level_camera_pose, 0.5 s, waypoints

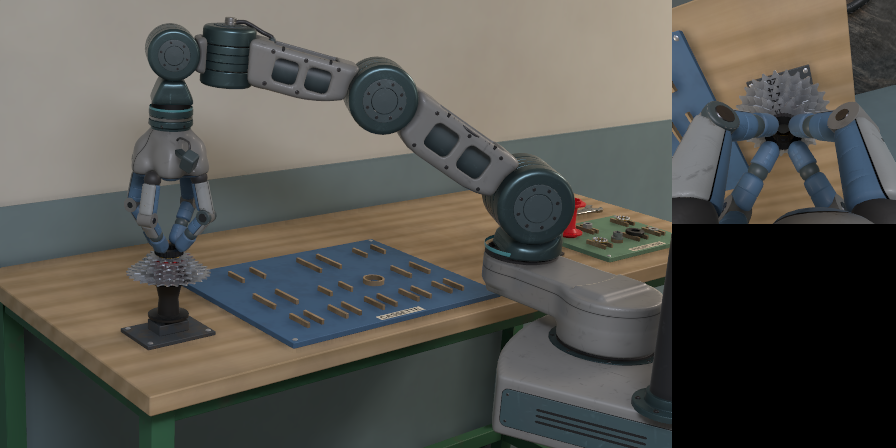R -209 472 1496, -1 100 0, -93 -1 38, 21, tips 0 -21 155, 20 0 155, 0 19 155, -20 0 155. Base. Camera 605, 1 28 96, 100 -5 0
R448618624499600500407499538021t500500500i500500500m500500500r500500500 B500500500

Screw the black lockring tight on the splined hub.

R448619624500600500493500600006t500511495i482500491m500482490r519500490
